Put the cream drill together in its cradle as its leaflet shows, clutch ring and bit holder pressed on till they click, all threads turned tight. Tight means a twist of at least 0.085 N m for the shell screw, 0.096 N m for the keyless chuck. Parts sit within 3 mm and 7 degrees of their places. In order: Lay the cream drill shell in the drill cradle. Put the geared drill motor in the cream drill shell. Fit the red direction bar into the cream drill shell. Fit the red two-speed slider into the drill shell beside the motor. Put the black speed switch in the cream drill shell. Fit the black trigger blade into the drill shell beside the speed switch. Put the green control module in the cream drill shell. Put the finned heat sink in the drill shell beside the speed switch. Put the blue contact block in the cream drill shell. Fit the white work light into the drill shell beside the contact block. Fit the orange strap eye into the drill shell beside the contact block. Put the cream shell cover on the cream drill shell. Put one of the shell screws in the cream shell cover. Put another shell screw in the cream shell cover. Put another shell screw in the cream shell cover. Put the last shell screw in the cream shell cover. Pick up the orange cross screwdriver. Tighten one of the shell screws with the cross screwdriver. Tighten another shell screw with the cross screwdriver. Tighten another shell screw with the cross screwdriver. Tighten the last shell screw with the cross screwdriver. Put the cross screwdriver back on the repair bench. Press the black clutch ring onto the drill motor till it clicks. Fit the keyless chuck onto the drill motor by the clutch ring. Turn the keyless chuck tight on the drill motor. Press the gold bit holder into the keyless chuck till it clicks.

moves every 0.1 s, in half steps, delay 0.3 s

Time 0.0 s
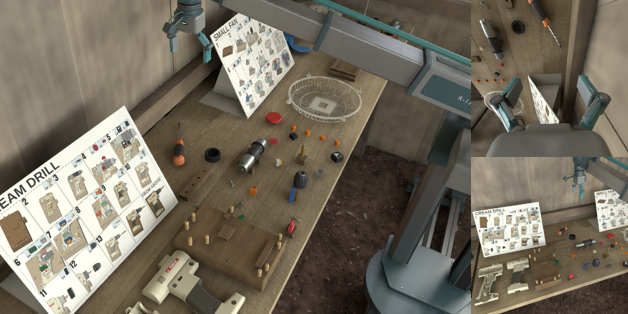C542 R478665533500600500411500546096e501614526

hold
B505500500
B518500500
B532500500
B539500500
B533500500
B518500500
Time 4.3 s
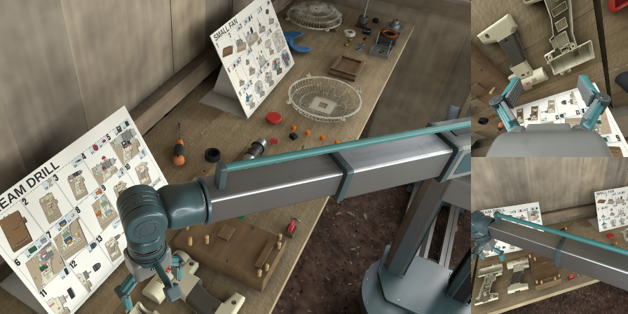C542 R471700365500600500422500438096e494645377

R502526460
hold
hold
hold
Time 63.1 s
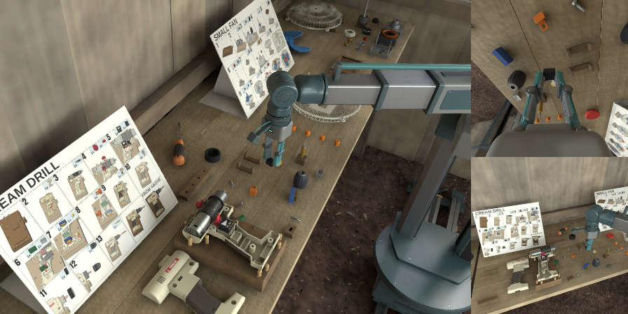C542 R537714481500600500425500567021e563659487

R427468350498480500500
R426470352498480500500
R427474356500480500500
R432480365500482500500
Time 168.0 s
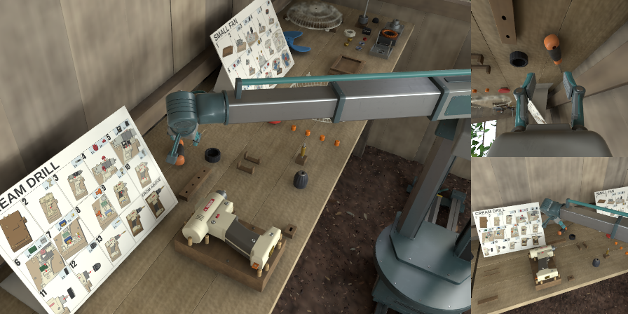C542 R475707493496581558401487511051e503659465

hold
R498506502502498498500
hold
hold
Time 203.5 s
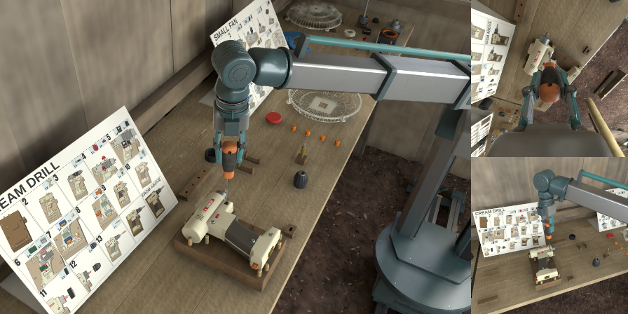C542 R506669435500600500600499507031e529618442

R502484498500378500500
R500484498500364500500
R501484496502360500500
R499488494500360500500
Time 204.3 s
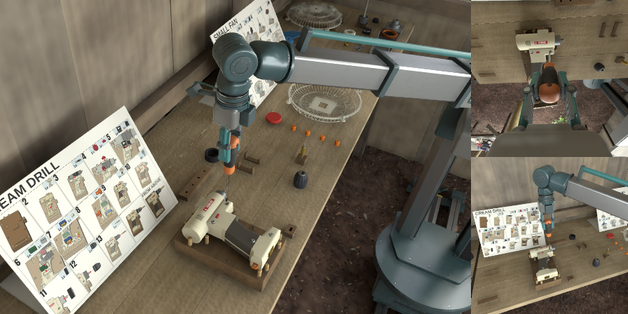C542 R506665434500600500539500592031e529615442

R488500477500356500500
R486500475500356500500
R486500475500356500500
R486500475500356500500
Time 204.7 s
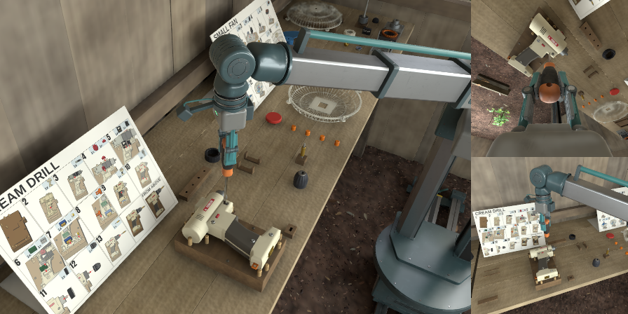C542 R505665431500600500461500592031e528614440

R486500475500356500500
R486498475500356502500
R486498475500356502500
R486498475500356502500
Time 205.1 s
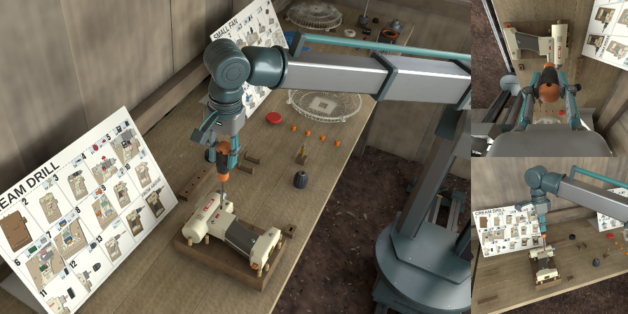C542 R503665427500600500407501537031e526614436

R486500477500358500500
R487502481500358500500
R490502486500358500500
R494504489500358500500
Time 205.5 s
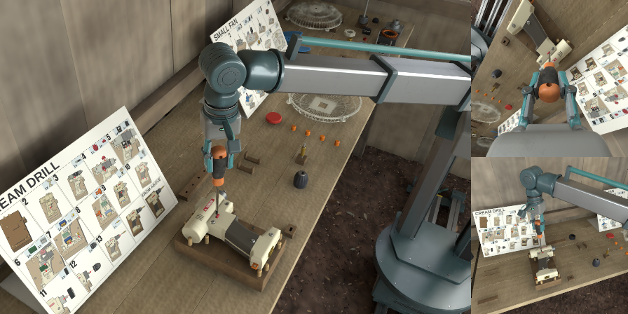C542 R501665423500600500409500459031e524614433

R495502493500358500500
R497502495500366500500
R496500499500402500500
R500500500500444500500
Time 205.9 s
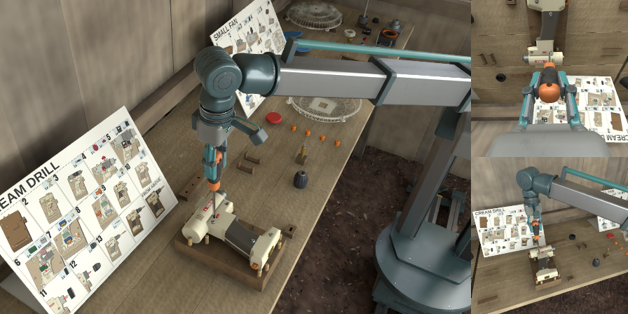C542 R499665421500600500464500407031e522614430

R500500500
hold
hold
hold
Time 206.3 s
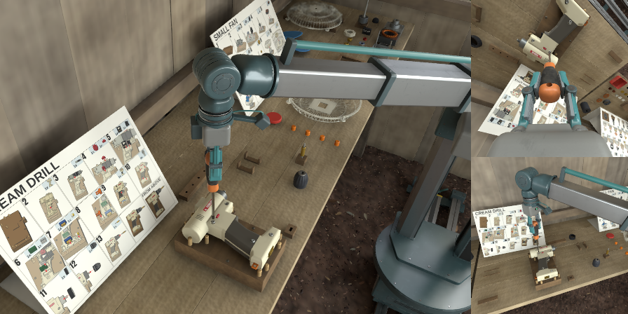C542 R499666420500600500515500401031e521615429

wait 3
R500500500
R500504500
R500510500500498500500
R500514500
R500514500
R500510500500508500500
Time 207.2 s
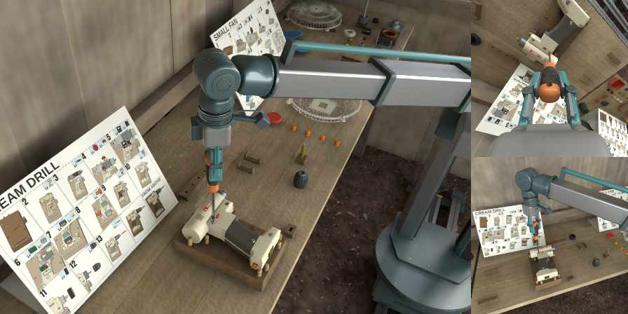C542 R499666420500600500517500401031e521615429

R500506500500546500500
R500504500500592500500
R500504500500628500500
R500504500500644500500
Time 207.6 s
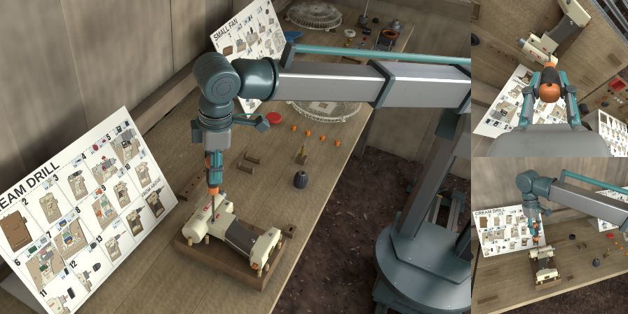C542 R499668420500600500515500401031e521617429

R500504498500650500500
R500504498500652500500
R500504498500652500500
R500504498500652500500
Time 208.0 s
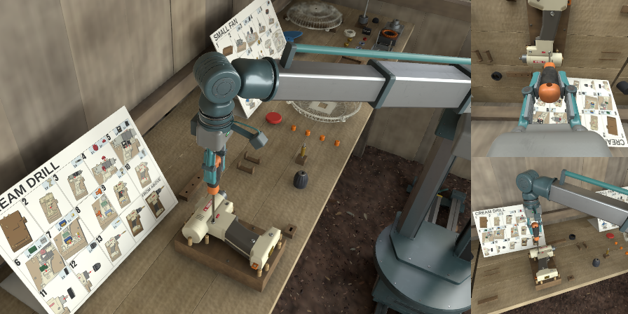C542 R499668420500600500460500408031e521617429

R500502498500652500500
R500502498500652500500
R500502498500652500500
R500502498500652500500
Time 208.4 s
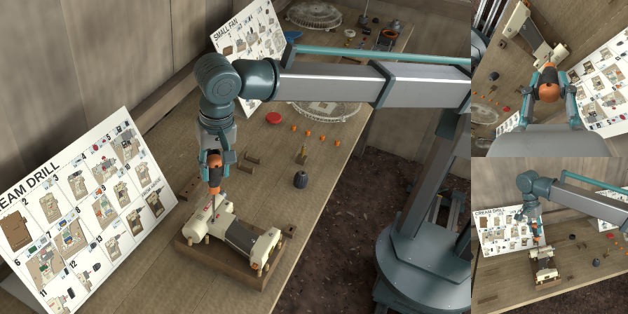C542 R499668420500600500402500478031e521617429

R500502498500650500500
R498502498498650500500
R498502498498652500500
R498502498498652500500
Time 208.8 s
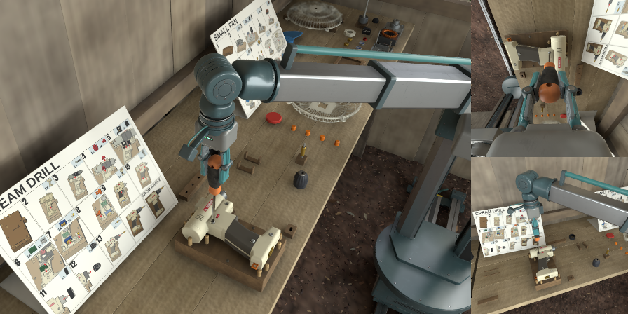C542 R499668420500600500419500558031e522617429

R498502498498652500500
R498502500498652500500
R498502500498652500500
R498502500498652500500
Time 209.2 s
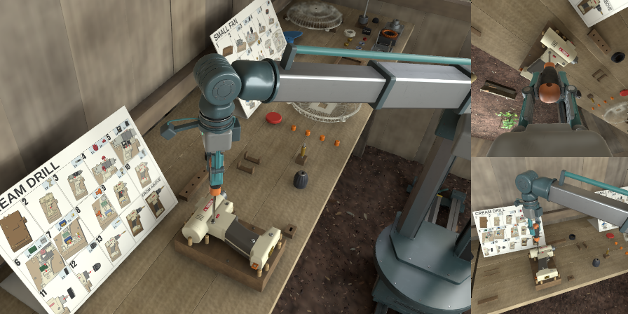C542 R499668420500600501489499599031e521617429

R498502500498650500500
R498502500500650502500
R498502500500650502500
R498502500500652502500
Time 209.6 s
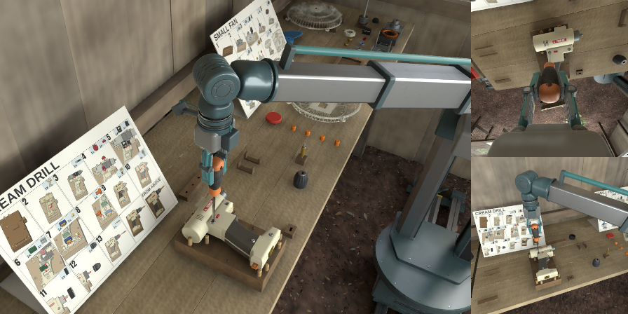C542 R499668420500600501566499575031e521617429

R500502502498652502500
R500502502498652502500
R500502502500652502500
R500502500500644502500
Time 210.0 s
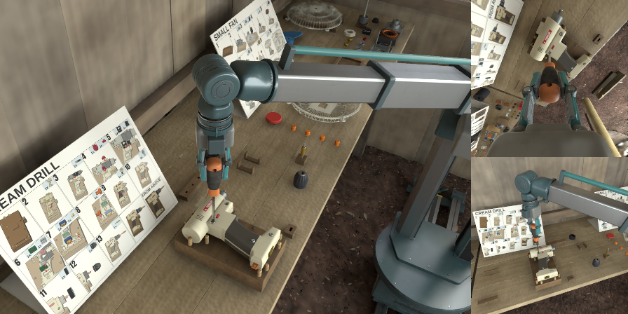C542 R498668420500600501600500501031e521617428

R500502500500606500500
hold
hold
hold
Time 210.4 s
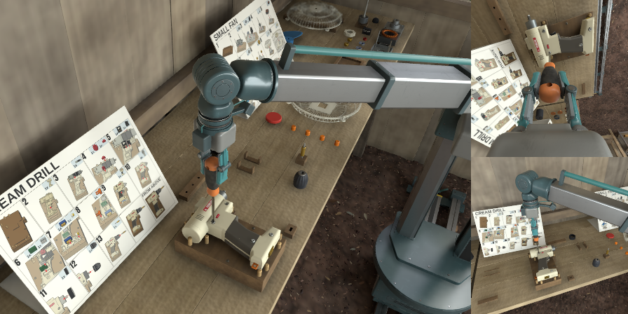C542 R499668420500600500569500428031e521617429

hold
hold
R498496500500496500500
R498492500500492500500
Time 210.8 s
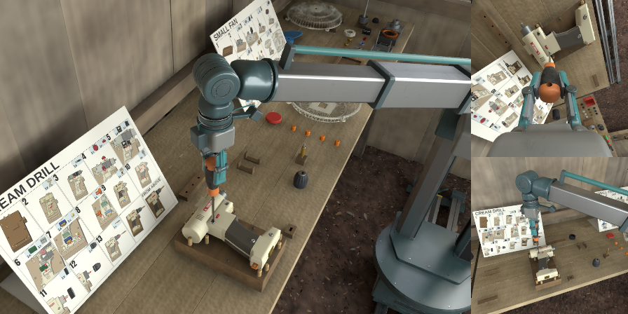C542 R499668420500600500556500417031e521617429

R500492500500488500500
R500492500500478502500
R500496500500440502500
R500498500500396500500
R500500498500362500500
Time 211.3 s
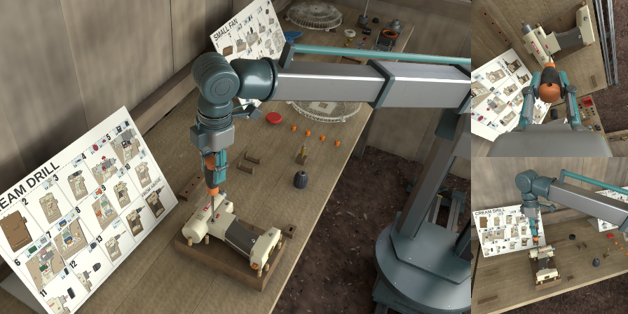C542 R498668420500600500560500420031e521616429

R500500498500348500500
R500500498500342500500
R500500498500342500500
R500498498500340500500
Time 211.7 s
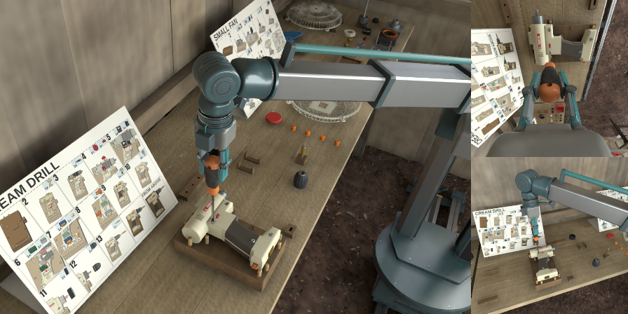C542 R498667420500600500593500463031e521616429

R500498498500342500500
R500498500500340500500
R502500500500340500500
R502500500500340500500
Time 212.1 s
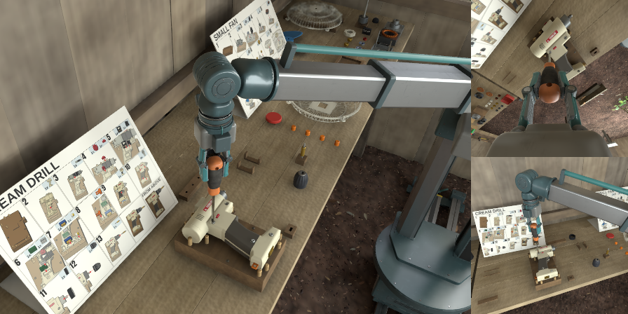C542 R498667420500600500588500547031e521616429

R502500500500342500500
R502500500500342500500
R502500500502340500500
R502500500502340500500
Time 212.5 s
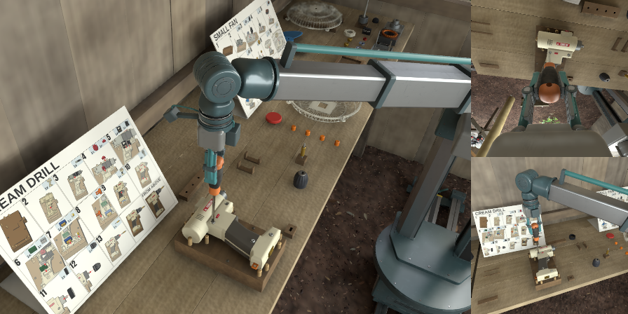C542 R499667420500600500530500595031e521616429

R502500500502340500500
R500498502500340500500
R500498502500340500500
R500498502500340500500
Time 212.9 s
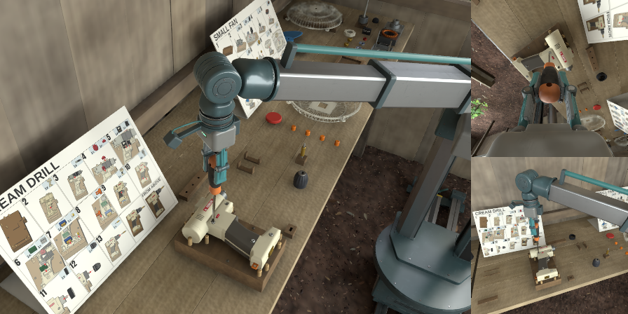C542 R499667420500600500446500584031e522616429

R500500502500342500500
R500500502500342500500
R500500502500348500500
R500504500500388500500
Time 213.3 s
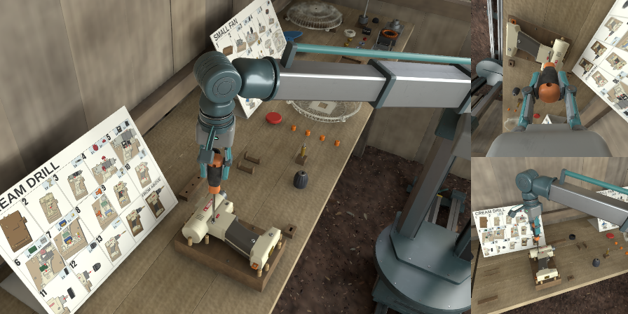C542 R499667420500600500400500500031e522616429

R500508500
R500510500
R500506500500502500500
R500504500500548500500
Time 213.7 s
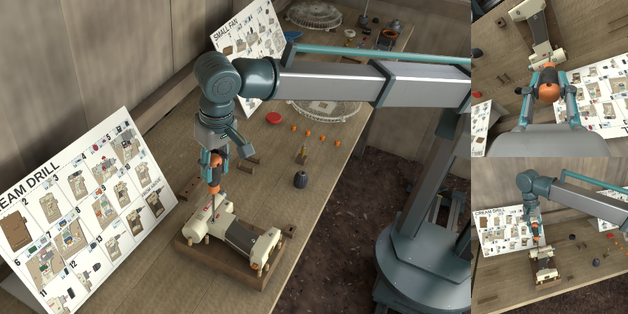C542 R499668420500600500427500431031e521616429

R500504498500598500500
R500504498500638500500
R500502498500654500500
R500502498500660500500
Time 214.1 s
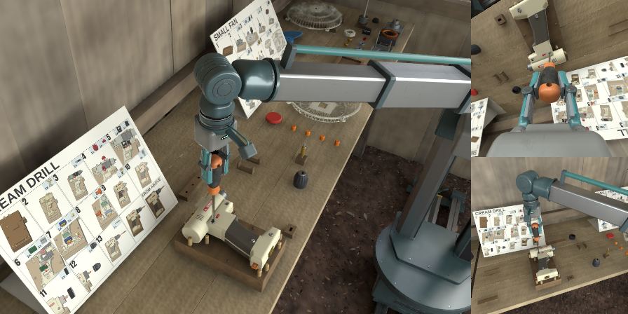C542 R499668420500600500423500436031e521617429

R500502498500662500500
R500502498500662500500
R500502498498662500500
R498502498498662500500
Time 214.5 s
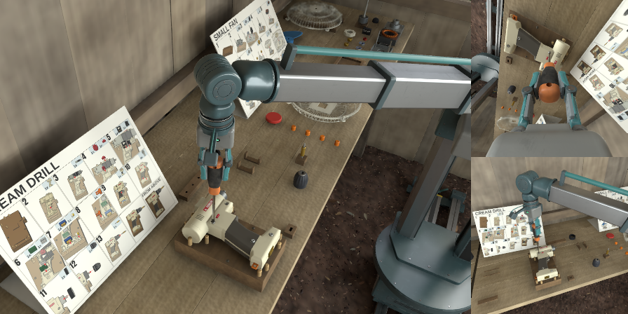C542 R499668420500600500401500514031e522617429

R498502498498662500500
R498502498498662500500
R498502500498662500500
R498502500498662500500
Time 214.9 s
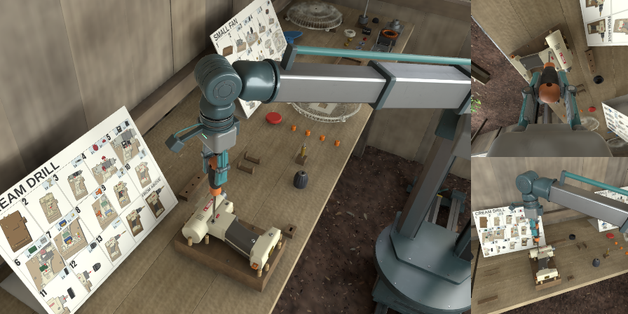C542 R499668420500600500449500586031e522617429

R498502500498664500500
R498502500498664500500
R498502500500662502500
R498502500500662502500
